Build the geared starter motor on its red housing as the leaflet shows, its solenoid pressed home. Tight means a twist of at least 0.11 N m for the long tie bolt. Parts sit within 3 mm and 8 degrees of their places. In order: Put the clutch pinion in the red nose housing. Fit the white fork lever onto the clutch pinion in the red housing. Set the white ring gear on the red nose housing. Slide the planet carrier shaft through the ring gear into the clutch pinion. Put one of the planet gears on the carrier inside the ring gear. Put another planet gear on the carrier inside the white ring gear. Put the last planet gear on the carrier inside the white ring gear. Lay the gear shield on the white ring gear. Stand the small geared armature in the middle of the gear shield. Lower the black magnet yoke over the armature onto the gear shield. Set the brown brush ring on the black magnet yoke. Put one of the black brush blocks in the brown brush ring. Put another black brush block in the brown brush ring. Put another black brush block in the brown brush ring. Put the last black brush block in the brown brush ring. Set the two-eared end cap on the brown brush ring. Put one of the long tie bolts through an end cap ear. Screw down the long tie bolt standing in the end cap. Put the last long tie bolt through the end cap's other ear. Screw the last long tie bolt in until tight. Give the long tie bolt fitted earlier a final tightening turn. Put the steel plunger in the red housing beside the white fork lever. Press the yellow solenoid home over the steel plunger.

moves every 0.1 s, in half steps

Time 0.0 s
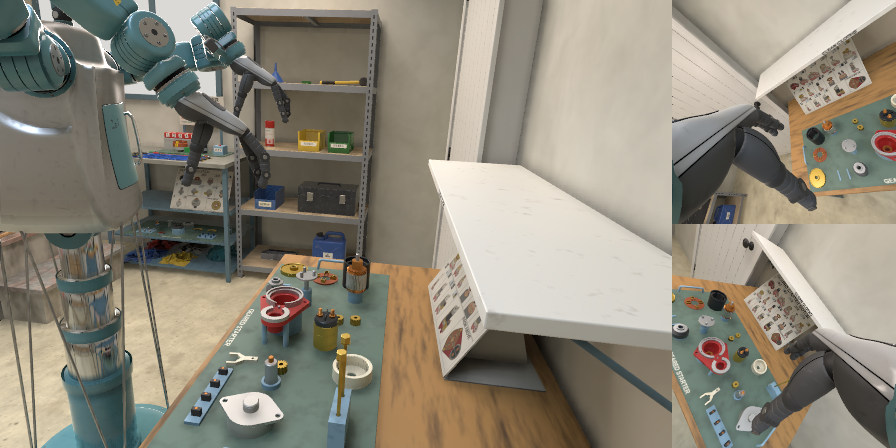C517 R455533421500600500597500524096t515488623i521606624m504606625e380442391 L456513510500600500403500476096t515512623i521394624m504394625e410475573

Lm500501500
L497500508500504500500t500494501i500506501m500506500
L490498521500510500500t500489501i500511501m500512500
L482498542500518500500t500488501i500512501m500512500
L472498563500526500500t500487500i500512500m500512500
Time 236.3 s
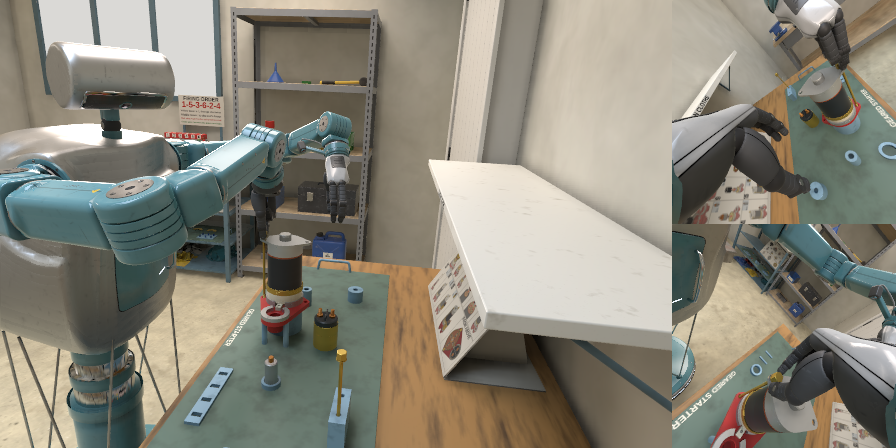C517 R464571469499600500492500600006t515532624i515563625m506543574e439539381 L501568500501600500481500598071t516496624i524410625m507410625e455542576

R499500501501416499500t500504500i500496500
R499500501501462499500t501500500i500498499
R501500499499524499500t501506498i501494498m500500498
R501502499497580500500t501513496i502488496m500500497
R499500499499606499500t502517494i503484494
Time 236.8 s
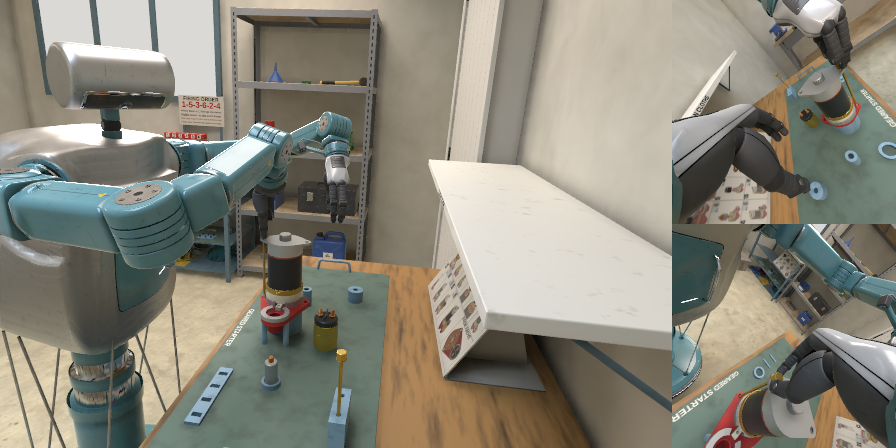C517 R464571469500600499500501600002t515535624i516560625m506544572e440541384 L501568500500600500481500598071t516496624i524410625m507410625e455542576

R499500499501608499500m500500497e470448454
R500500500501606499500i503484494m500500497
R500500500500604500500m500500497
R499500501500604500500m500500497e505456526
R499500501501610499500m500500497
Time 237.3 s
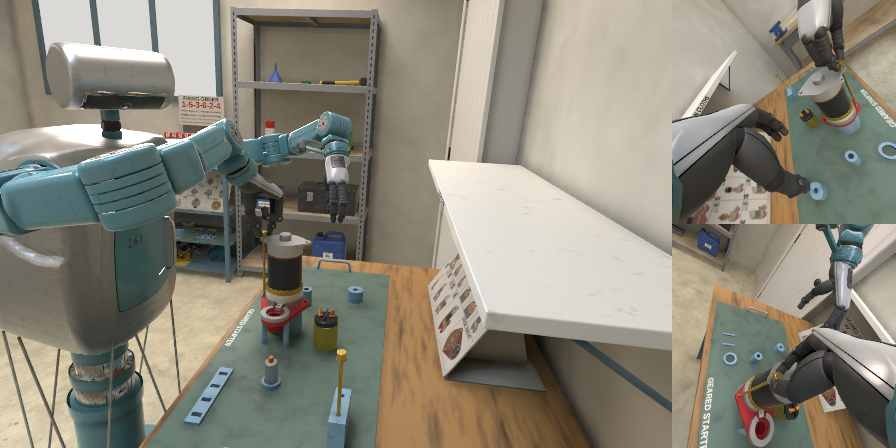C517 R464571469499600499581501558001t515535623i517559625m506544568e436528380 L501568500500600500481500598071t516496624i524410625m507410625e455542576

R500500503501618499500
R501500501500622500500m500500497
R501500501500624500500e517446612
R500500503500624500500t502516494m500500497e497424620
R501500501499626499500e487430619
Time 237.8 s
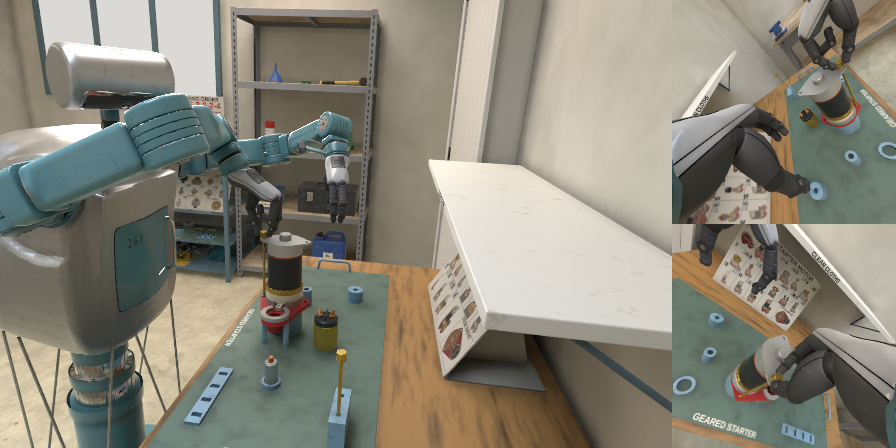C517 R464571469499600501589501454002t515535624i517559625m506544564e440514405 L501568500500600500481500598071t516496624i524410625m507410625e455542576

R501500501499626499500
R503500500499622501500t503514496i501488496m500501499e499496593
R501500499499584501500t501506498i500495498
R500500500500538500500t501500500i500501500m500500501
R500500500t501499500
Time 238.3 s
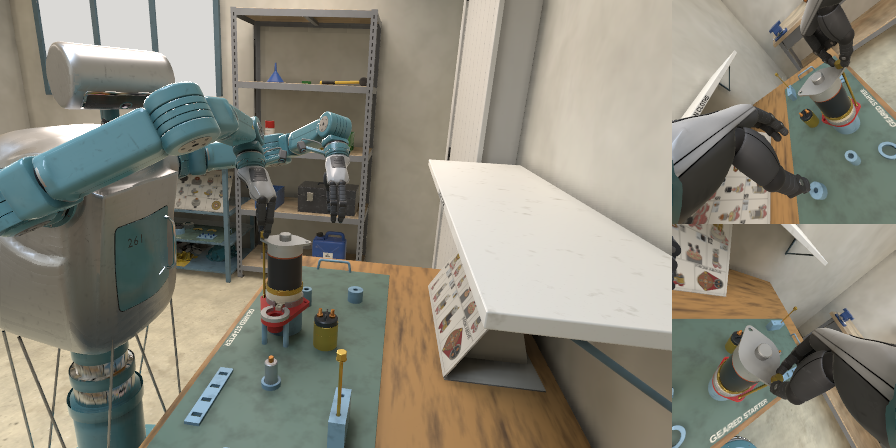C517 R464571469500600500536500407004t514533624i517560625m506545563e439511424 L501568501501600500481500598071t516496624i524410625m507410625e455542576

Rt501499500i501502500
Ri500501500
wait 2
R500500500500450500500
R500500500500400500500e487472440
R499500499500378500500e479464418
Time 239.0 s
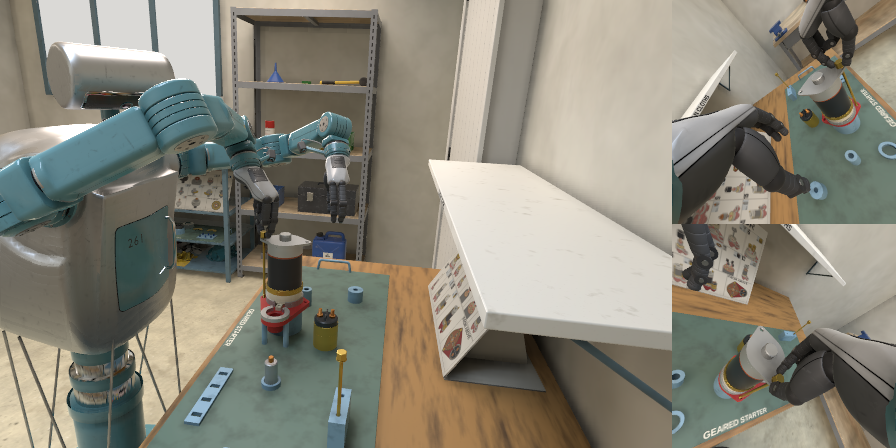C517 R464571469500600500566500425005t515532624i517561625m506544564e438508418 L501568501500600500481500598071t516496624i524410625m507410625e455542576

R499500499500376500500e489496399
R499500499500376500500
R499500499500378500500
R500500500500380500500e485546387
R500500500500382500500
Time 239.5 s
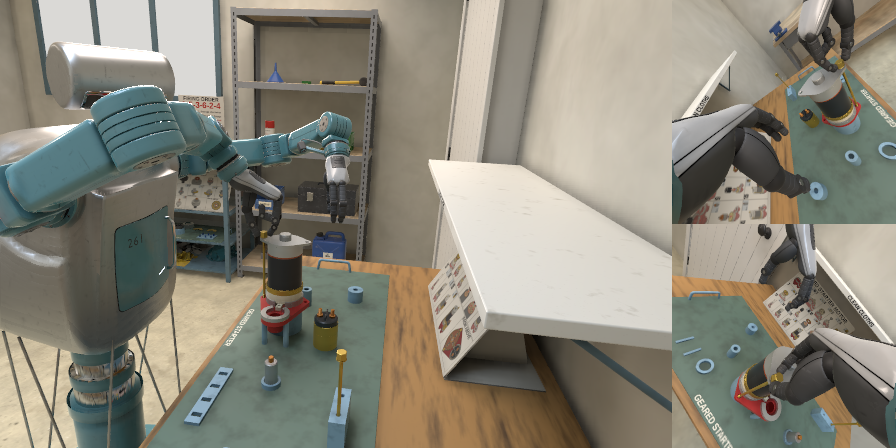C517 R463571469500600499597500525006t515532624i517561625m506544564e435513390 L501568500500600500481500598071t516496624i524410625m507410625e455542576

R501500499501390501500
R501500499501400501500i500498500
R501500499503404500500
R500500500501404499500e514572489
R503500500500404500500t500499501i499501500m500499505e530596513
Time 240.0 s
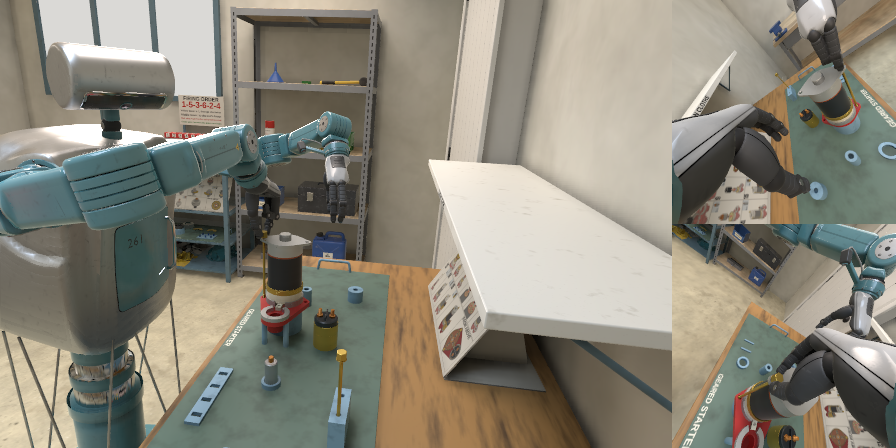C517 R464571469500600500538500592005t515532624i517561625m506544564e435530377 L501568500501600500481500598071t516496624i524410625m507410625e455542576

R501502499500398500500i499500500m500499510e538592542
R501502499500390500500t501504499i500495499m500500508
R499500501501412499500t501512496i501487496m500501502
R499500501500456497500t502517494i503481493m500500497
R499500499499518499500
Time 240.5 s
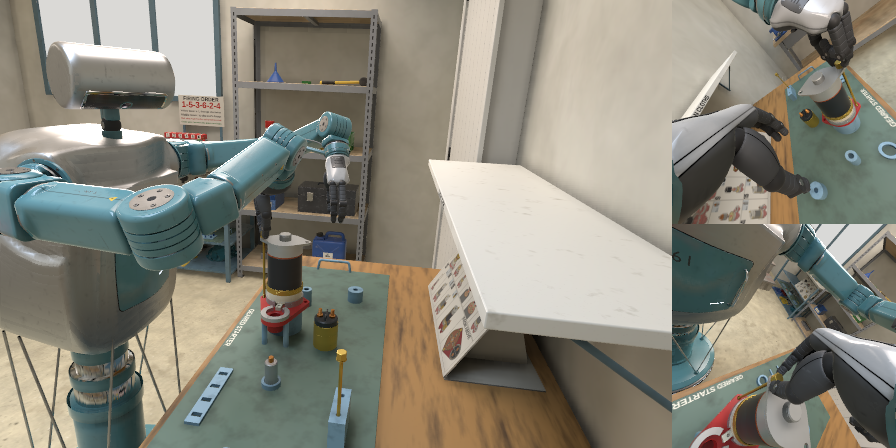C517 R464571469500600501465499594002t515534624i516559625m507544571e442544388 L501568501501600500481500598071t516496624i524410625m507410625e455542576

R500500497497574500500t502516494m500500497
R500500497499604499500m500500497
R499500499500610500500t502515495m500500497e468446450
R500500500501606499500m500500497
R500500500501604499500
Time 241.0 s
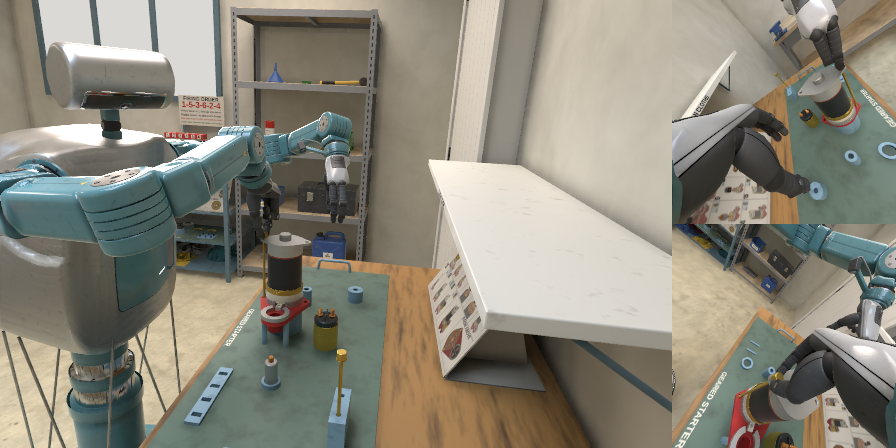C517 R464571469500600499544501590001t516535623i516559625m507544566e436534378 L501568500500600500481500598071t516496624i524410625m507410625e455542576

R500500500501604499500t501515495m500500497e505464523
R500500500500610500500
R500500500500618500500
R500500500500624500500m500501499e526448595
R500500500500624500500e514436609
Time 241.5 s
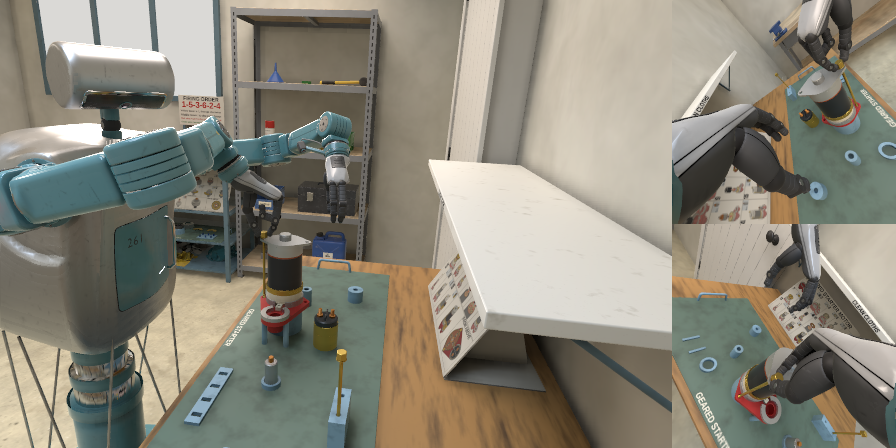C517 R464571469499600500600501510002t516535623i516559625m507544563e440523393 L501568500500600500481500598071t516496624i524410625m507410625e455542576

R500500500500624500500e496418619
R500500500499624499500e481418621
R500500500499624499500e484450610
R501500499499624499500t501514495i502486495
R501500501501588499500t500506498i501494498
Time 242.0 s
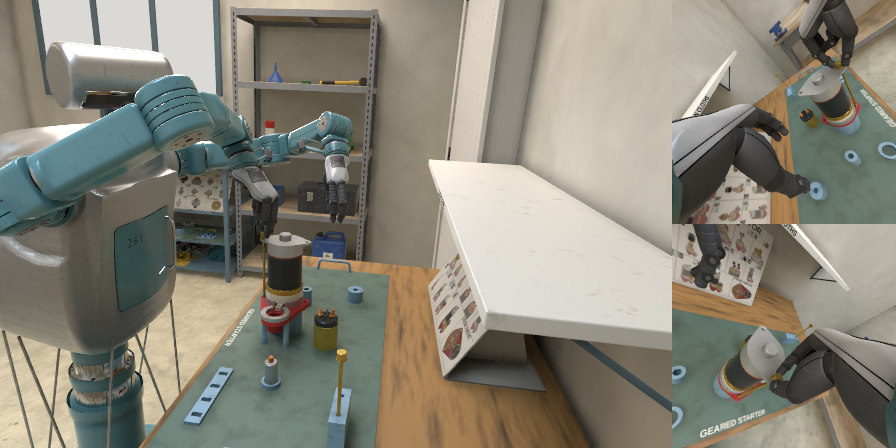C517 R464571469499600499552500415002t516534624i516559624m507545563e438509421 L501567501501600500481500598071t516496624i524410625m507410625e455542576

R500500500501540499500t500499500i500501500
Ri500501500
R500500500500498500500t501499500i500501500
R501500501500462500500
R503500500500416500500e494484450
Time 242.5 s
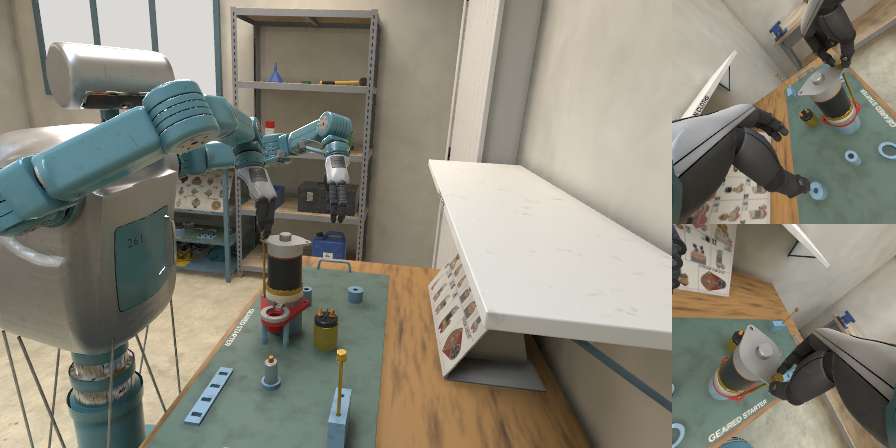C517 R464571469500600500545500411006t515532624i516561625m507545563e439510422 L501568501500600500481500598071t516496624i524410625m507410625e455542576

R500500497500386500500e487476421
R499500499500378500500
R497500500500376500500e489508388
R500500500500376500500
R500498500501378501500t499501500e485542381
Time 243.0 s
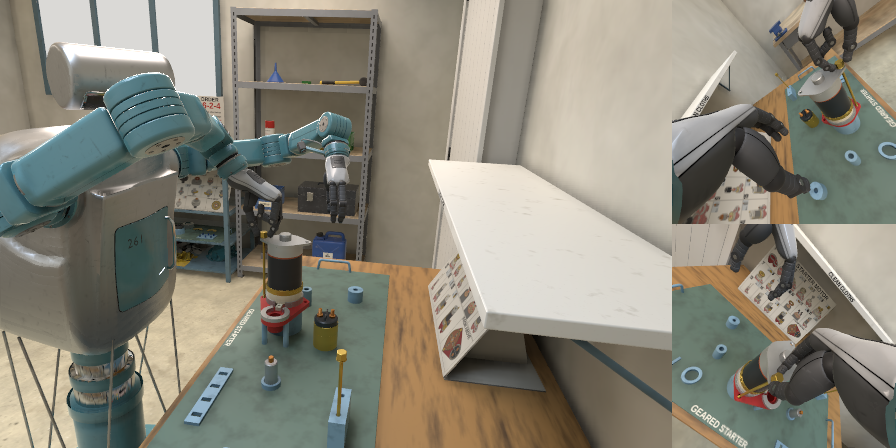C517 R464571469500600499600500497006t516532624i516561625m507545563e436510398 L501568500500600500481500598071t516496624i524410625m507410625e455542576

R500498500501380501500
R500500500503388500500t500499500m500500502
R501500499503396500500t500499500e490554438 Le499500501
R501500499500402500500
R501500499501406499500e512568483
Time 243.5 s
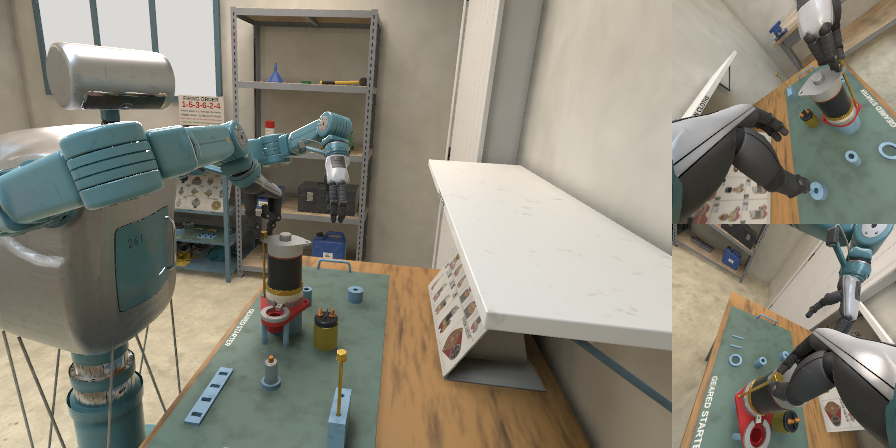C517 R464571469500600499557500582007t515532624i516562625m507544565e433523378 L501568500501600500481500598071t516496624i524410625m507410625e455542576

R501500499501406499500e527600502
R501502499500400500500t500503501i500497501m499499509e536604529
R500502500499390501500i500499501
R500502500500402500500t500502500i500499500
R500500500501442499500t500503499i501495498
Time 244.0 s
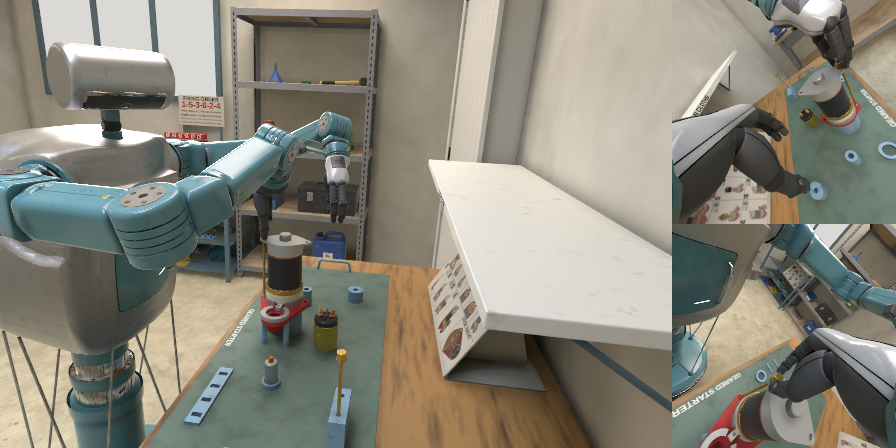C517 R464571469499600500472499596005t516533625i516562626m506543573e441543386 L501568501500600500481500598071t516496624i524410625m507410625e455542576

R500500500500498497500t501510496i502488496m500500498
R500500500499560499500t501516494i502483494m500500497
R500500500499598499500t501516494i502484494m500500497e468464442
R499498499500608500500t501517494i502483494m500500497
R500498500500606500500i503483494m500500497
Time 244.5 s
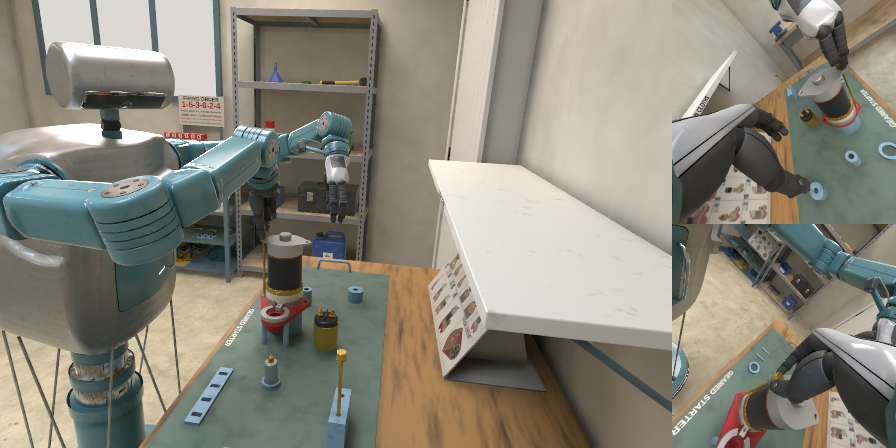C517 R464571469500600499521501598001t515535624i516559625m506544570e437538379 L501567500501600500481500598071t516496624i524410625m507410625e455542576

R500500500500606500500m500500497
R500500500501604499500m500500497
R500500500501606499500
R500500500500616500500m500500497
R500500500500622500500
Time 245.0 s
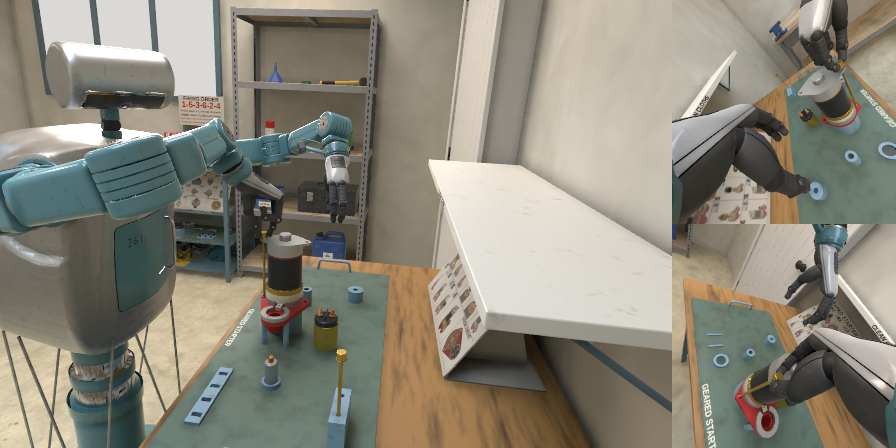C517 R464571469500600499593501538001t516535624i516559625m506544566e438524386 L501568500500600500481500598071t516496624i524410625m507410625e455542576

R500500500500624500500m500500497
R500500500500624500500e505434617
R500500500499624499500e488422620
R501498499499626499500t502517494m500501499
R501500499500624500500
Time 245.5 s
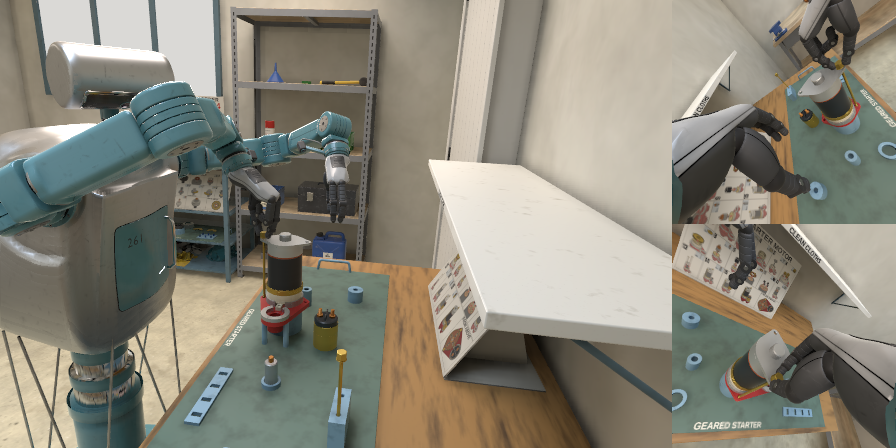C517 R464571469500600499574500433002t515535624i516559625m506544563e439511415 L501567501501600500481500598071t516496624i524410625m507410625e455542576

R501500499500600500500t501509497i501491497
R500500500499554499500t500501500i500499500m500499501
Rt500499500i500501500
R500500500t500499500i500502500
Rt500499500i500502500
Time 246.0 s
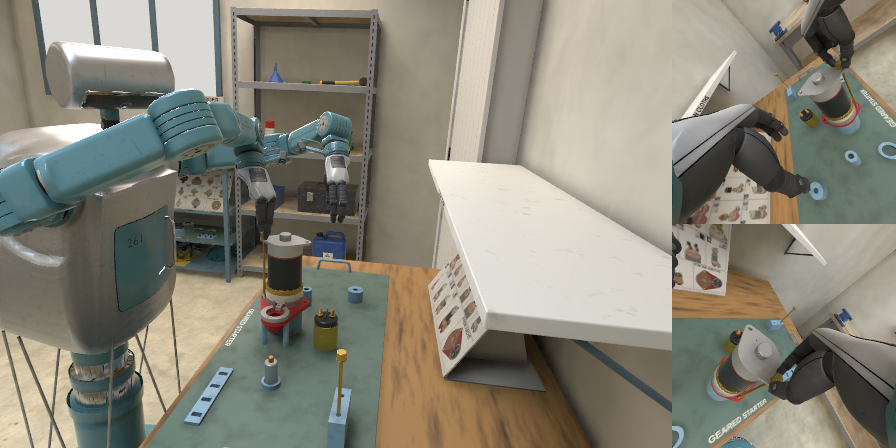C517 R464571469500600499536499407005t515532624i516561625m506544564e440513424 L501568500501600500481500598071t516496624i524410625m507410625e455542576

Rt500499500i500502500
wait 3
Ri500501500
Rt500499500m500500505
Ri499501500m500500504
Rm500500508
Rt500499500
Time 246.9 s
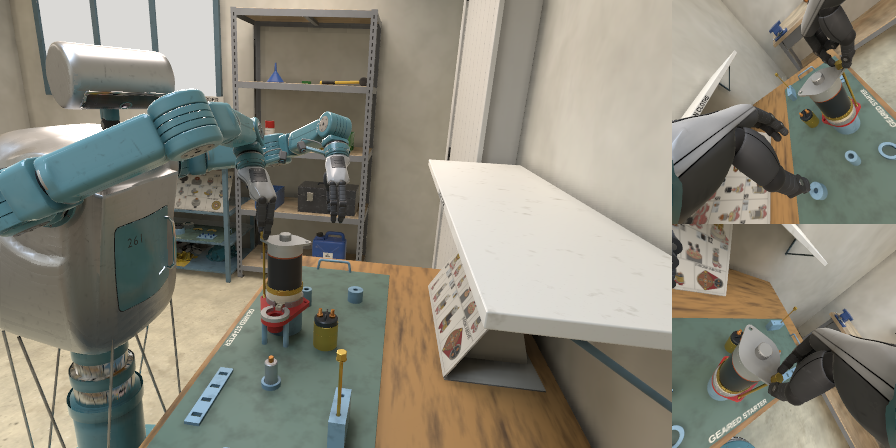C517 R464571469500600499537499407008t515531624i515563625m506543570e440513424 L501568500500600500481500598071t516496624i524410625m507410625e455542576

Rm500500505
R500500500500496500500
R500500500503456500500m500500502
R503498500503410500500e488472439
R501498499503384500500e479462418
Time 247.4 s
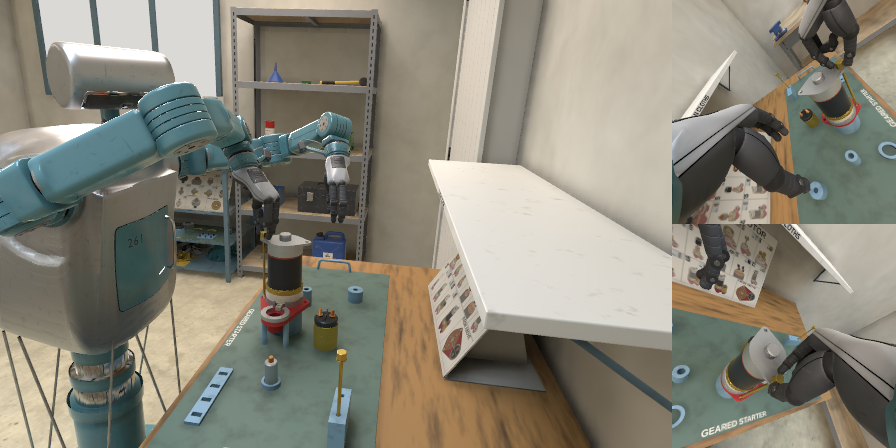C517 R464571469500600500572500430008t515530624i515563625m506543574e439511418 L501568500500600500481500598071t516496624i524410625m507410625e455542576

R499500499500376500500
R497500500500376500500
R500500500500378500500
R501500499500380500500
R501500499500382500500
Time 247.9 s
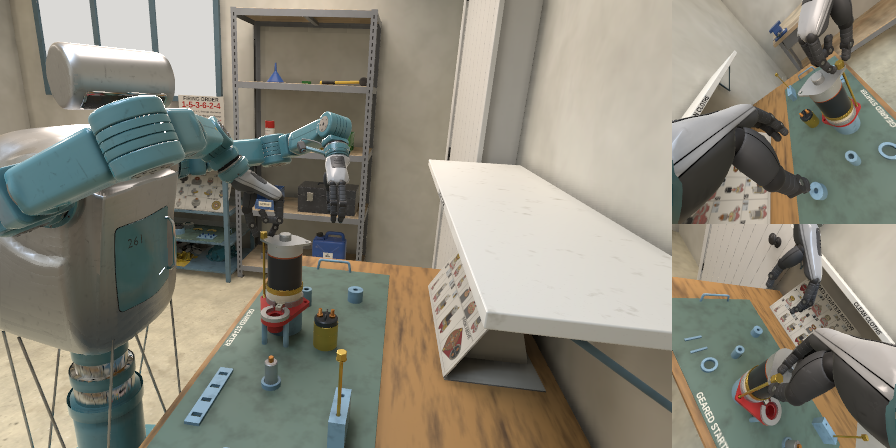C517 R464571469500600499594500533008t515530624i515563625m506543574e436515390 L501568500501600500481500598071t516496624i524410625m507410625e455542576

R501500499501388501500
R501500499501396501500
R501500499500402500500
R503500500500402500500
R501500501500400500500t500501500i500498500e527586516
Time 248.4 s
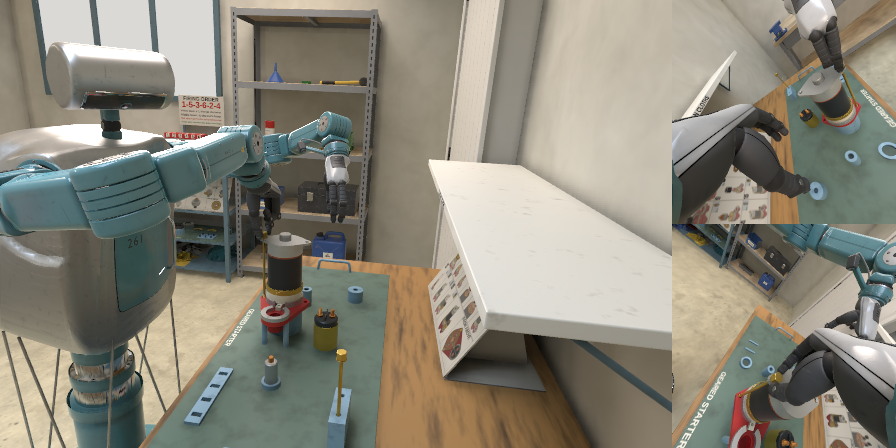C517 R464571469500600499530501595008t515530624i515563625m506543574e435530378 L501568500501600500481500598071t516496624i524410625m507410625e455542576

R500502500500394500500t500505500i501495500
R500502500500388500500
R500500500501416499500t500502500i500499500
Rt501504499i501493498m500500499
R499500499499524499500t501511496i502487495m500500497
